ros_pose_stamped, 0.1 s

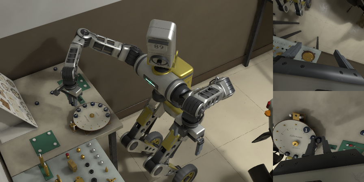R 464 -213 85, 0 0 -100, 31 -95 0, 22. L 325 466 334, 0 0 -100, 0 100 0, 110. Base. Camera 1021 1009 1469, -45 -55 -70, -78 62 1
right_pose: {position: {x: 0.4640, y: -0.2127, z: 0.0854}, orientation: {x: 0.987, y: 0.159, z: 0.002, w: 0.001}}
right_gripper: {position: 0.0221}
left_pose: {position: {x: 0.3249, y: 0.4660, z: 0.3341}, orientation: {x: -0.001, y: 1.000, z: 0.000, w: 0.001}}
left_gripper: {position: 0.1100}
base: {forward: 0.0000, left: 0.0000, turn_left: 0.000}

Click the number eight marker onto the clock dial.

right_pose: {position: {x: 0.4379, y: -0.1559, z: 0.0854}, orientation: {x: 0.988, y: 0.155, z: 0.002, w: 0.001}}
right_gripper: {position: 0.0000}
